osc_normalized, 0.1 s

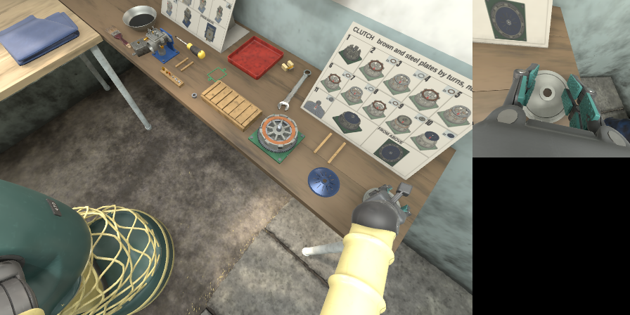R 934 -639 48, 72 -18 -67, -24 -97 0, 55. Base. Camera 507 -465 691, 27 33 -91, 74 -67 -2

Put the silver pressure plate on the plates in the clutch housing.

[0.002, 0.003, -0.017, 0.000, 0.000, 0.000, 0.03, 0.000, 0.000, 0.000]
